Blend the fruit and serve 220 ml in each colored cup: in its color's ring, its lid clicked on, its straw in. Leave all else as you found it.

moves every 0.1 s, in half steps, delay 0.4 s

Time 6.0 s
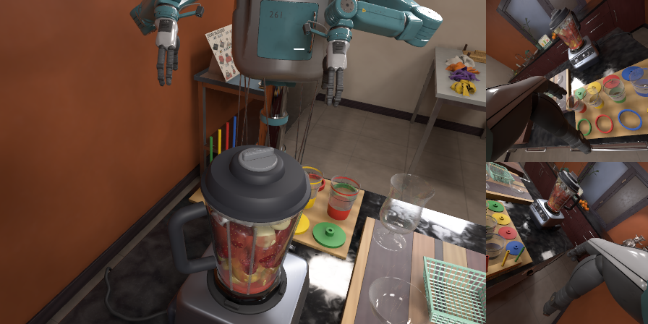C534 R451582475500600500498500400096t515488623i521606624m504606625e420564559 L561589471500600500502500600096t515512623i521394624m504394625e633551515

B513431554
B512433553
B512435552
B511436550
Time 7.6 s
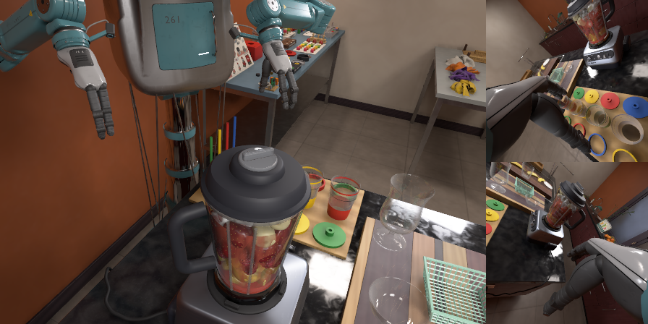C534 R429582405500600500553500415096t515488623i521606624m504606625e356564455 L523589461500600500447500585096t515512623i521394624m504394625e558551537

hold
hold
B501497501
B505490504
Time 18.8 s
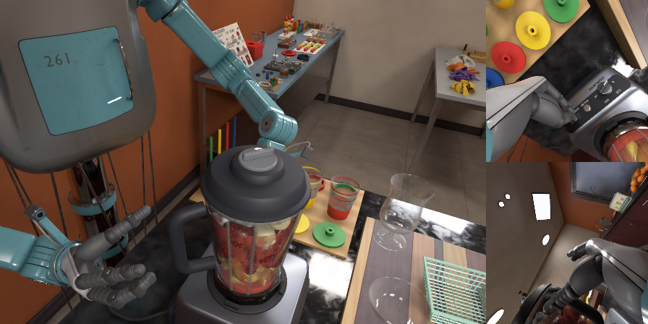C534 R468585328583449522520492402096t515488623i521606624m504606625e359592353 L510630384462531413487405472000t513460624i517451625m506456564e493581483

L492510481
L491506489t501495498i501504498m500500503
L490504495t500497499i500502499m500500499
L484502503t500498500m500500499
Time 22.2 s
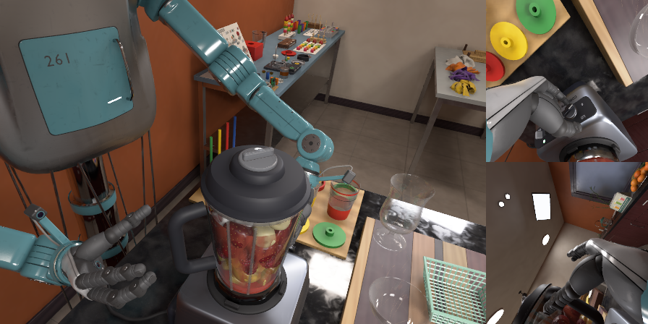C534 R468585328583449522520492402096t515488623i521606624m504606625e359592353 L527633371462531413499406467028t515483625i515424626m506457574e495570453

hold
Lt500494500i500506500
Lt500489500i500512500
Lt500487500i500514500
Lt500487500i500508500
Lt501497499i501507498
Lt502488495i503516494m500500497
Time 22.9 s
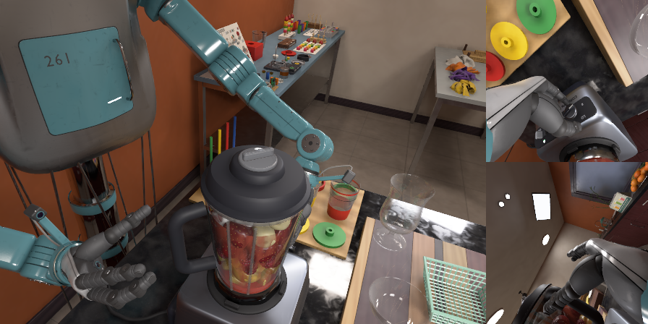C534 R468585328583449522520492402096t515488623i521606624m504606625e359592353 L527633371463531413499406467024t515480625i515427626m506457574e495570453

Lt502479492i504525490
Lt502477492i504526490m500500497
Lt502476492i504526491m500500497
Lm500500497
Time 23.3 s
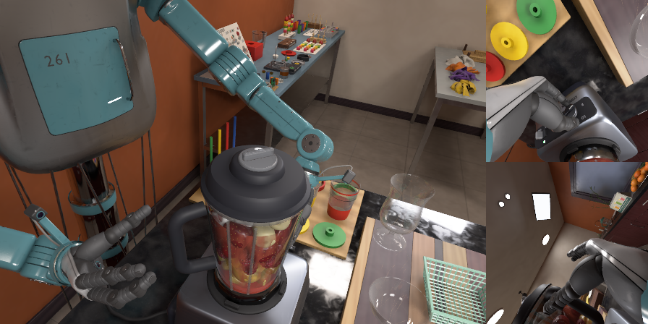C534 R468585328583449522520492402096t515488623i521606624m504606625e359592353 L527634371463531413499406467013t515473625i515433626m506457574e495570453

Lm500500497
Li504525490m500500497
hold
L502496504499502494500m500500497
L505496506492508483500
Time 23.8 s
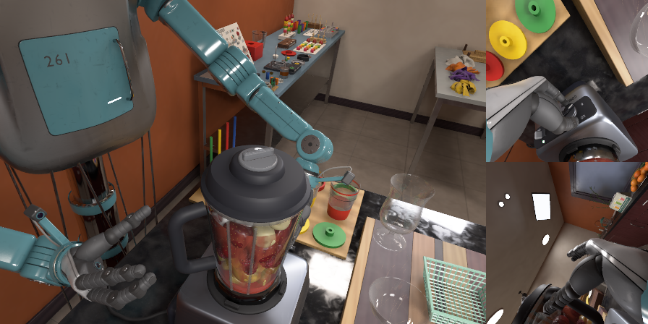C534 R468585328583449522520492402096t515488623i521606624m504606625e359592353 L527634370462531413499406467011t515471624i515436625m506456569e495570453

L505496506485514467500m500500497
L507496505480520452500e502530564
L505496506475526440500
L505496506472528436500m500499499
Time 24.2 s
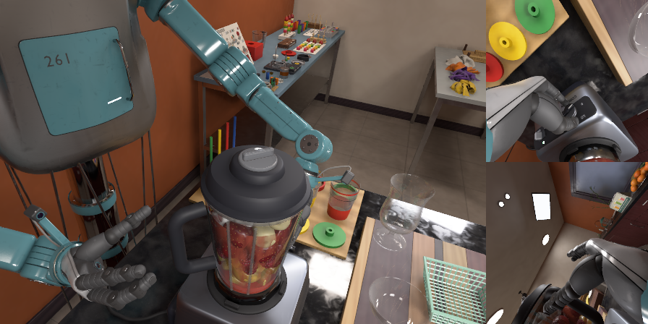C534 R468585328583449522520492402096t515488623i521606624m504606625e359592353 L527634370462531413495405468011t515471624i515436625m507456566e495571453

L504494504470528436500
L504494504470528434500
L504494504470528434500
L504492504472526438500
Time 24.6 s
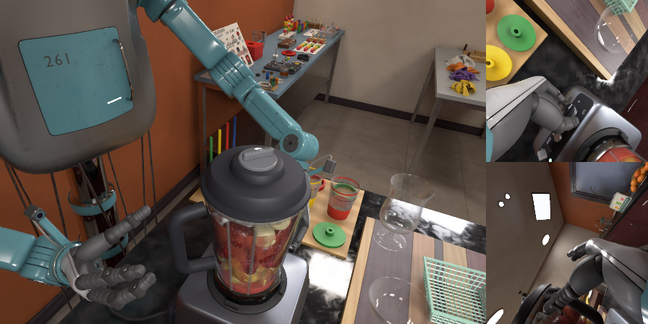C534 R468585328583449522520492402096t515488623i521606624m504606625e359592353 L527634371459532414457410487011t516471624i515435625m507456563e494577465

L504492504473524442500
L504492504475522446500
L504492504478520452500
L504492504480518454500
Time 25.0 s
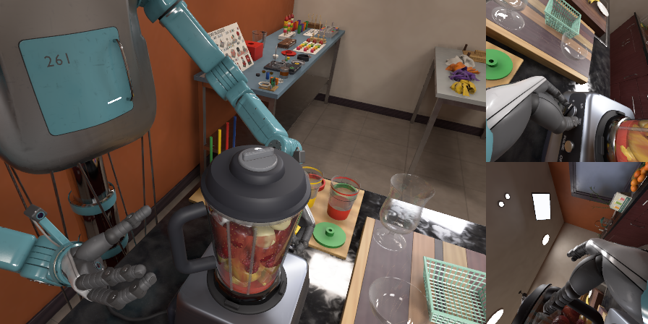C534 R468585328583449522520492402096t515488623i521606624m504606625e359592353 L527634371456534417422440516011t515471624i515435625m507455563e491582473

L504494504478520452500
L505494506477520450500
L505494506478518454500
L505494506483516461500
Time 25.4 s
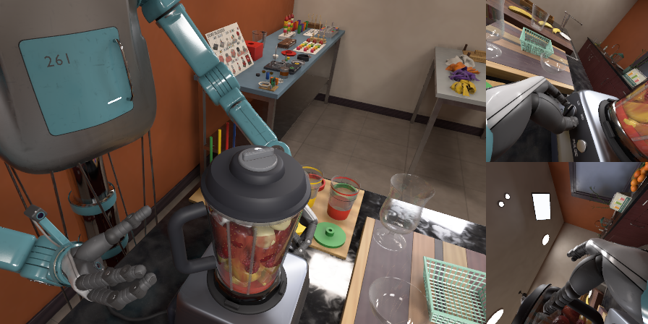C534 R468585328583449522520492402096t515488623i521606624m504606625e359592353 L527634371455536418411476538011t514471624i515435625m507455563e486587474

L504492504488510473500
hold
hold
hold
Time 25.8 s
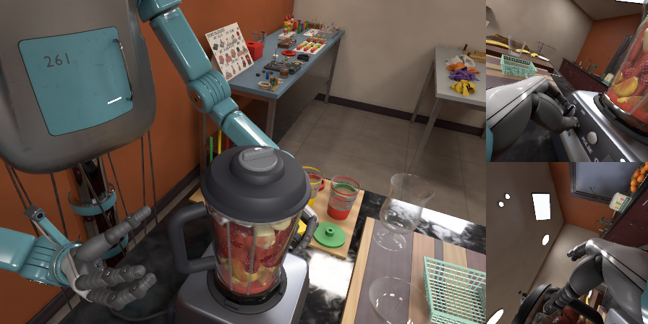C534 R468585328583449521520492402096t515488623i521606624m504606625e359592353 L527634371456539419416515553011t514471624i515435625m507455563e480588463

Lt503482494i503519493
Lt501494499i501507499
Lt500501500i500499500
Lt500501500i500499500
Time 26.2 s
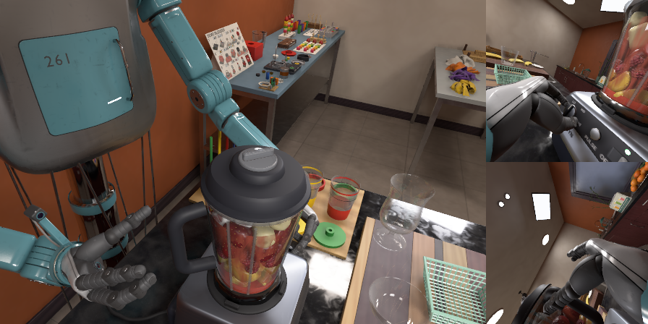C534 R468585328583449521520492402096t515488623i521606624m504606625e359592353 L527634370457540419418521554011t514471624i515436625m507455563e480588461

Lt500501500i500499500
Lt500501500i500499500
L500500502t501504500i500495500m500500502
Lt502506499i501493499m500501506
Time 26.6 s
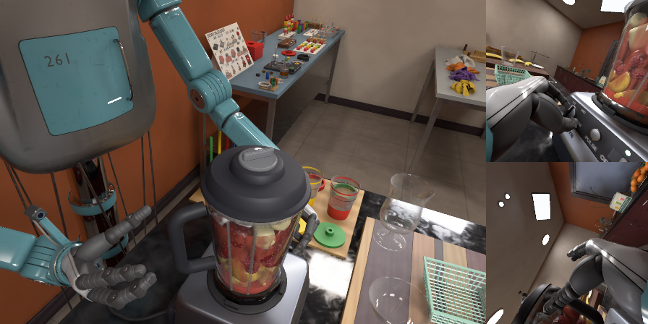C534 R468585328583449522520492402096t515488623i521606624m504606625e359592353 L527633371457540419418521554016t513475624i515433626m507455563e480588462

Lt502505500
Lt501502500i500498500m500500506
Lm500500506
Lt500499500
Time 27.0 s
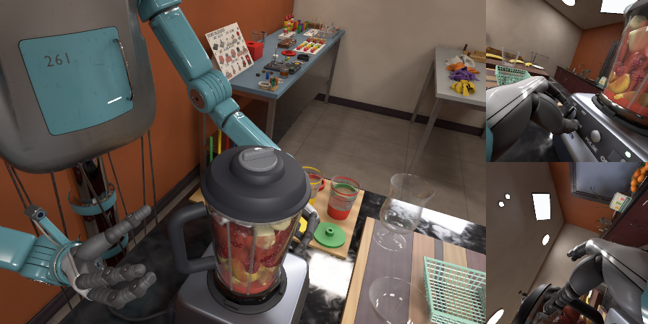C534 R468585328583449522520492402096t515488623i521606624m504606625e359592353 L528633371457539419418521553021t514478624i515429625m507456565e480588462

L500500500500500502500
L500500500505496512500
L502498502512490525500
L502498502517482537500m499500501
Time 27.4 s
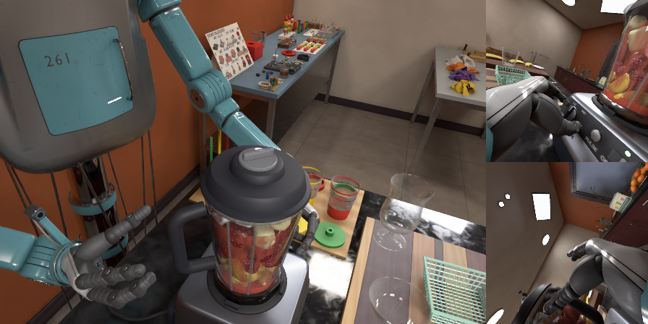C534 R468585328583449522520492402096t515488623i521606624m504606625e359592353 L528633371457539419418521553024t515480624i515426625m507456573e480588462

L500500502520478546500e523498552
L498500500520478548500m500500501
L500500500518480547500
L500500500518480545500
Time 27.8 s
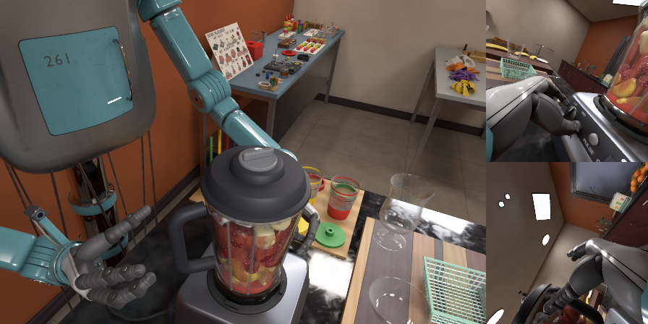C534 R468585328583449522520492402096t515488623i521606624m504606625e359592353 L528633371456539419414507550024t515480624i515426625m507456573e480589465

L498500500520478548500
L500500500521476552500
L502500500523474556500
L500502500525474560500
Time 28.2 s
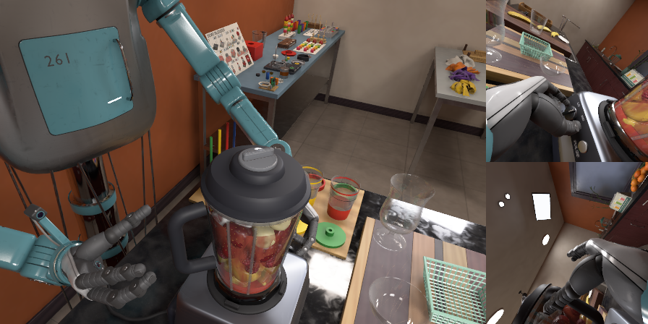C534 R468585328583449522520492402096t515488623i521606624m504606625e359592353 L528633371456536418411471535024t515480624i515426625m506457574e486586475

L500500500527474560500
L500500500527474560500
L500500500528472562500
L500500500528472562500
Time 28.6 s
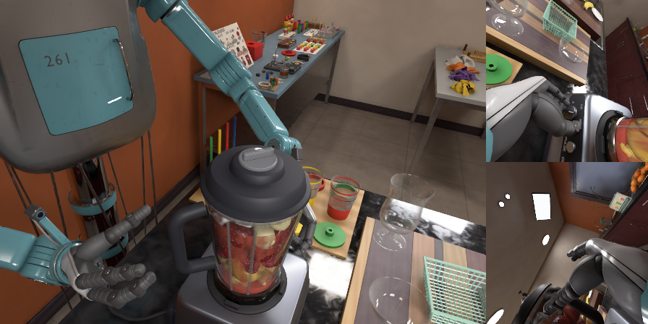C534 R468585328583449522520492402096t515488623i521606624m504606625e359592353 L528633371458533416425434512024t515480624i515426625m507457574e493580475

L500500500525476552500
L498500500518482541500
L498500500510490527500
L500498500505496512500
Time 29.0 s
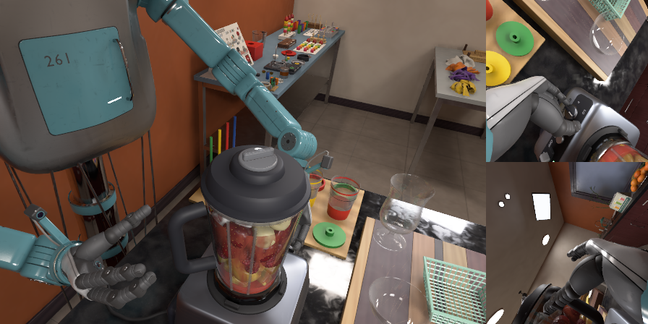C534 R468585328583449522520492402096t515488623i521606624m504606625e359592353 L528633371460531414463409484024t515480624i515426625m507457574e496576468

hold
L500500500
hold
Lt500497500i500504500
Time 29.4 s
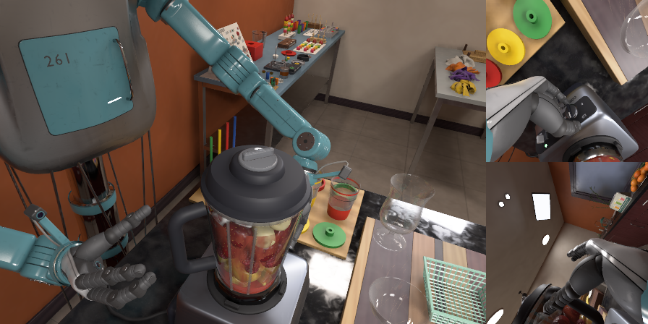C534 R468585328583449521520492402096t515488623i521606624m504606625e359592353 L528633372462531413491405471024t515480624i515426625m507457574e496571458

Lt500491500i500510500
Lt500489500i500513500
Lt500489500i500502500
L500498498t500499499i501506498m500500499
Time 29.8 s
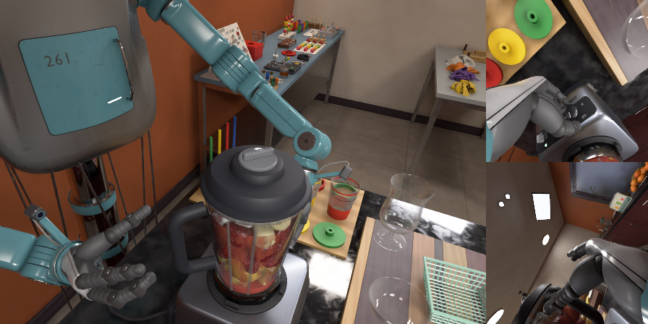C534 R468585328583449522520492402096t515488623i521606624m504606625e359592353 L528633372462531413491405470024t515480624i515426625m507457574e497571458

Lt502489496i503516495m500500497
Lt502481493i504526491
Lt502478492i504527490m500500497
Lt502477492i504528490m500500497
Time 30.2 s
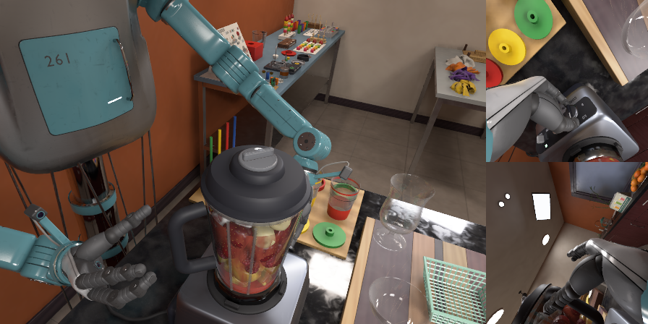C534 R468585328583449522520492402096t515488623i521606624m504606625e359592353 L528633372462531413491405470014t515473625i514430626m507457574e497571458

Lm500500497
Lt503478493m500500497
Lm500500497
hold
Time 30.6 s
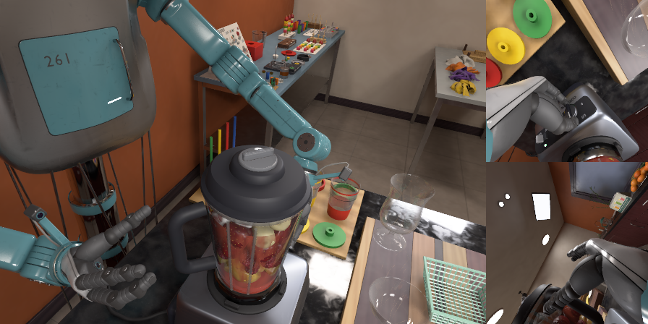C534 R468585328583449522520492402096t515488623i521606624m504606625e359592353 L527633371462531413491405470012t515471623i515433625m507456571e496571457

Lm500500497
L502498502498502496500
L502498502492508483500m500500497
L502498502487514467500
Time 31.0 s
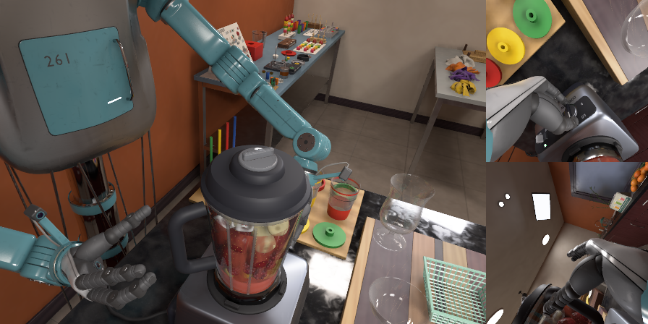C534 R468585328583449522520492402096t515488623i521606624m504606625e359592353 L527633371462531413491405470012t515471624i515433625m507456567e496571457

L502498502479522450500
L502498502472526438500m500499499e497524560
L502496502470528434500
L504496502470530432500
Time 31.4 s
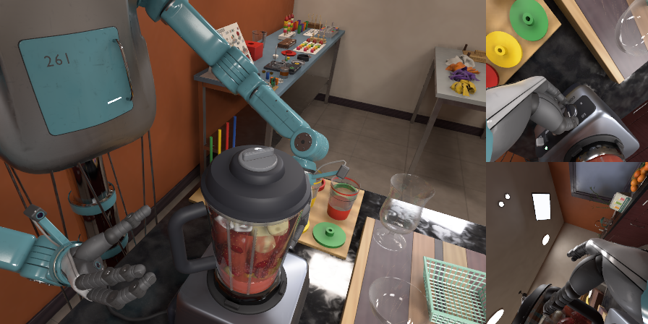C534 R468585328583449522520492402096t515488623i521606624m504606625e359592353 L527633371461531413482405474012t515471624i515433625m507456564e496572459

L504496502470530432500
L504496502470528434500
L502494500473524444500
L502494500478520452500
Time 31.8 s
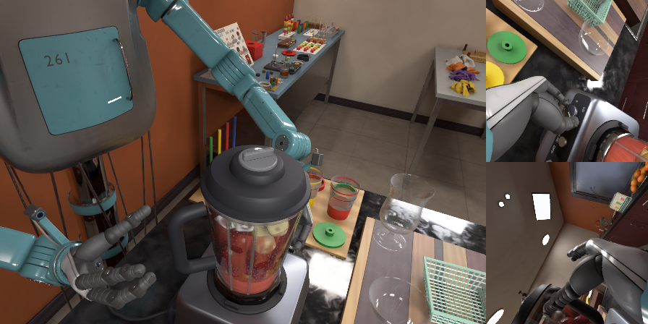C534 R468585328583449522520492402096t515488623i521606624m504606625e359592353 L527634371458533415439421499012t515471624i515433625m507455563e495577471

L502494500480518456500
L502494500480518456500
L502494502480518456500
L502494502480520456500
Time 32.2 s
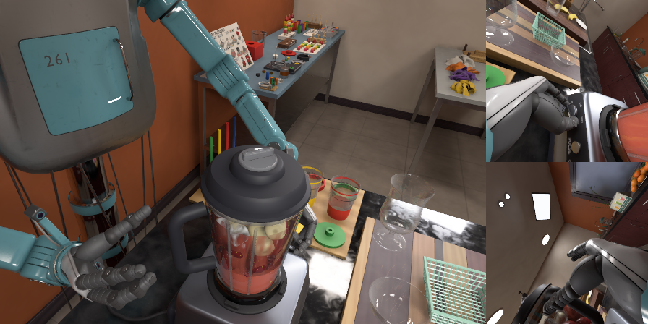C534 R468585328583449522520492402096t515488623i521606624m504606625e359592353 L527634371456535417414456527012t514471624i515433625m507455563e491582476

L502494502480518458500
L502494502483514465500
L500494502490508481500t506476492i504525491
L500494502
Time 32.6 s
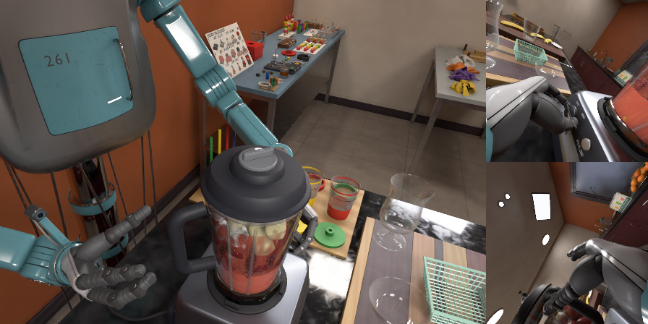C534 R468585328583449522520492402096t515488623i521606624m504606625e359592353 L527634371456537418410490543013t513472624i515433625m507455563e483588472

L500494502500500498500
hold
hold
hold
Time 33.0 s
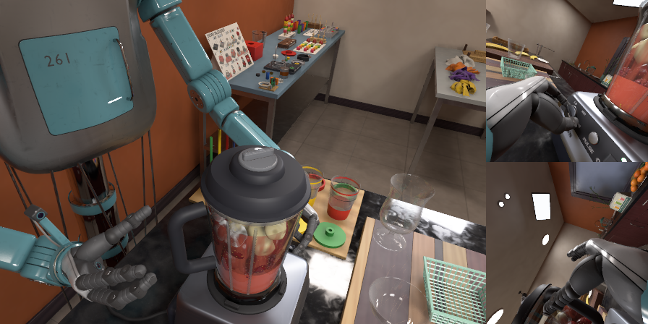C534 R468585328583449521520492402096t515488623i521606624m504606625e359592353 L527634371456538418415511551013t514472624i515434625m507455563e480589465

hold
Rt514509502i501506498m500502500
Rt545536498i502518491m500514497
Rt559566481i504527484m500523494
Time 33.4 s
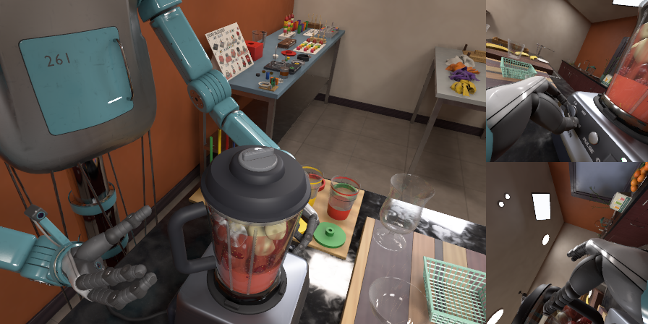C534 R468585328583449522520492402096t515488623i521606624m504606625e359592353 L527634371457539419415511551013t514472624i515434625m507455563e480589465

Rt542587461i504531477m500535485
Rt503583453i503520483m500530483
Rt481556466
Rt481526485m500510491
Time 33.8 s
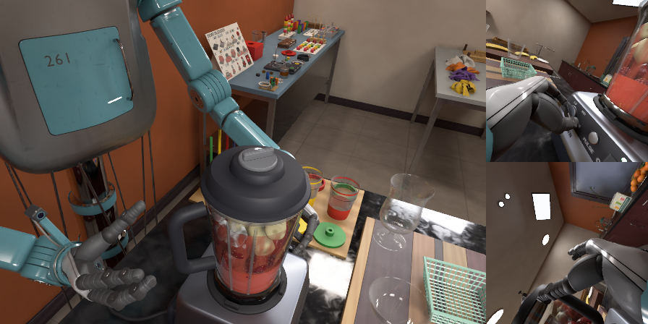C534 R468585328583449522520492402087t558518622i523621617m504619623e359592353 L527634371457539419415511551013t514472624i515434625m507455563e480589465

Rt491509495i500494504m500502498
Rt498500501i499474513m501484510
Rt502497503i498453510m501457515
Rt504495504i498451500m501445507
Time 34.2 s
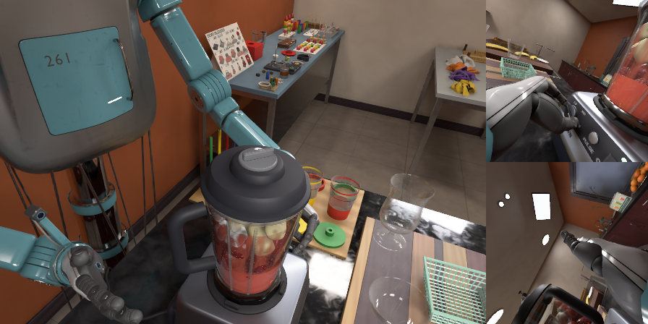C534 R468585328583449522520492402032t564598577i526640601m504648607e359592353 L527634371457539419415511551013t514472624i515434625m507455563e480589465

Rm500455497
Rt504497501
Rt502498501i499495497m500490496
Rm500495497
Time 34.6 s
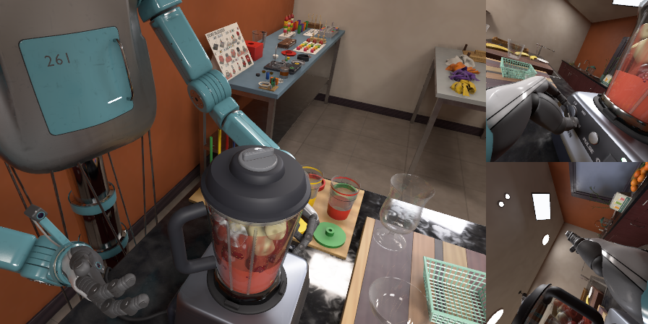C534 R468585328583449522520492402000t560600577i524604613m505621619e359592353 L527634371457539419415511551013t514472624i515434625m507455563e480589465

Rt504495503
Rt502492505i500499499
Rt501493503
Rt516482506
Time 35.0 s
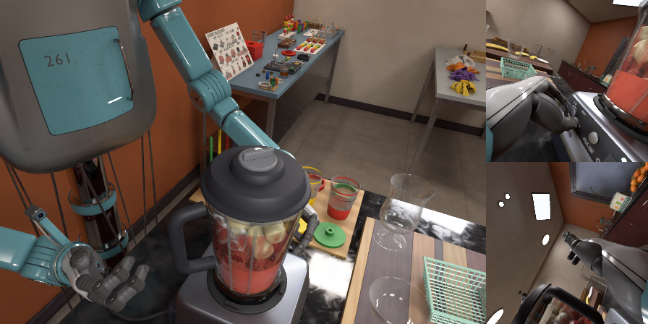C534 R468585328583449522520492402000t564596579i523582606m505586613e359592353 L527634371457539419415511551013t514472624i515434625m507455563e480589465

Rt521478505
Rt521476505
Rt512480504
Rt508482503
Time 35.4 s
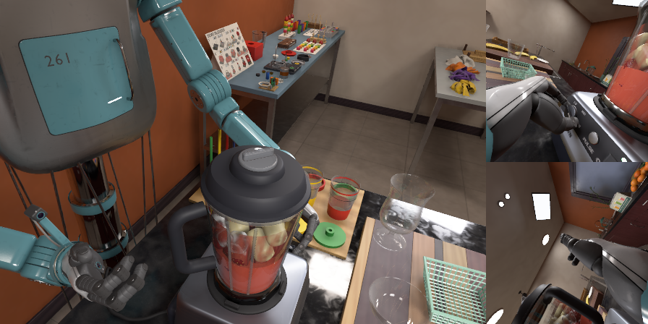C534 R468585328583449522520492402000t566589584i523580605m505584611e359592353 L527634371457539419415511551013t514472624i515434625m507455563e480589465

Rt506483503
Rt506483502
Rt506482501
Rt504482501
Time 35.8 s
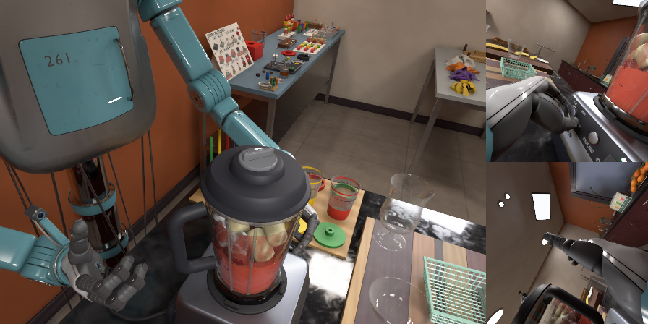C534 R468585328583449522520492402004t589563590i523580605m505584611e359592353 L527634371457539419415511551013t514472624i515434625m507455563e480589465

Rt502482502
Rt501482502 Lt505476491
Rt500482501
Rt498482502
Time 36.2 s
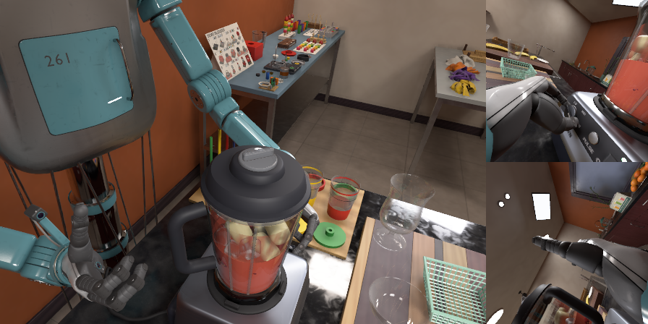C534 R468585328583449522520492402028t597539593i523580605m505584611e359592353 L527634371457539419415511551013t514472624i515434625m507455563e480589465

R496498502t496482503
Rt496482501
R498500502t494486503
Rt491490505
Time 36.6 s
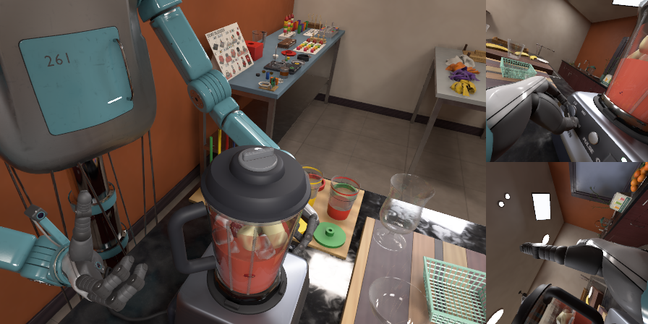C534 R468585328583449522520492402047t597520595i523580605m505584611e359592353 L527634371457539419415511551013t514472624i515434625m507455563e480589465

Rt492495506
hold
Rt487497509
Rt486497509
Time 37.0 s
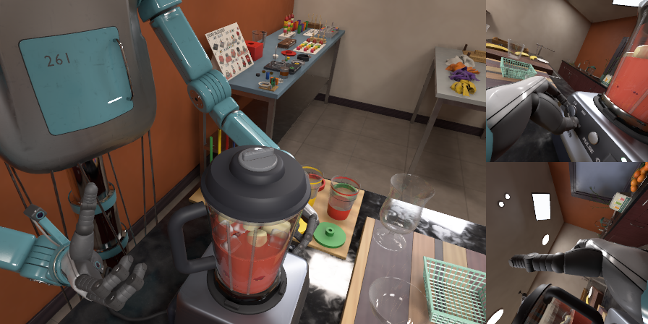C534 R468585328583449521520492402066t592501598i523580605m505584611e359592353 L527634371457539419415511551013t514472624i515434625m507455563e480589465

Rt488498507
Rt494499503
hold
hold
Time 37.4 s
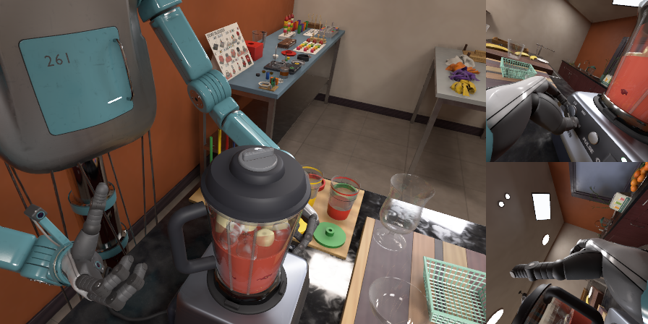C534 R468585328583449522520492402071t580496607i523580605m505584611e359592353 L527634371457539419415511551013t514472624i515434625m507455563e480589465

hold
hold
hold
hold
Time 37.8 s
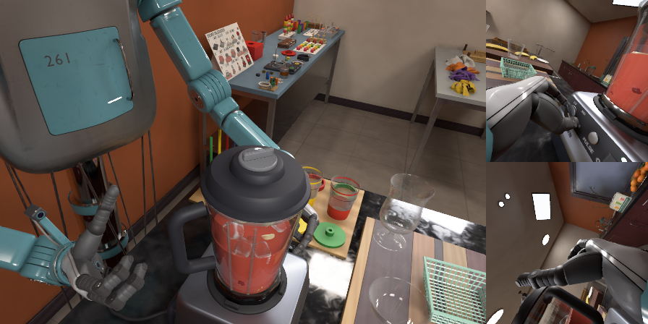C534 R468585328583449522520492402073t571494612i523580605m505584611e359592353 L527634371457539419415511551013t514472624i515434625m507455563e480589465

hold
hold
hold
hold
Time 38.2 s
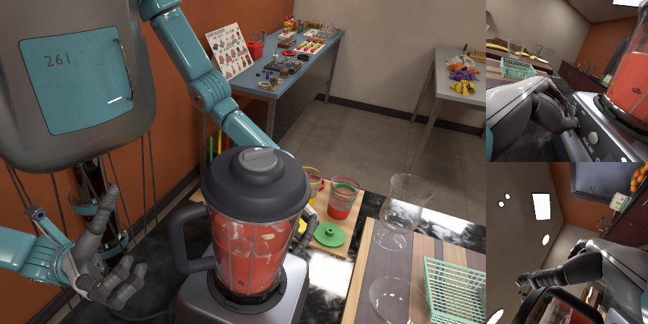C534 R468585328583449522520492402073t571494612i523580605m505584611e359592353 L527634371457539419415511551013t514472624i515434625m507455563e480589465

hold
hold
hold
hold
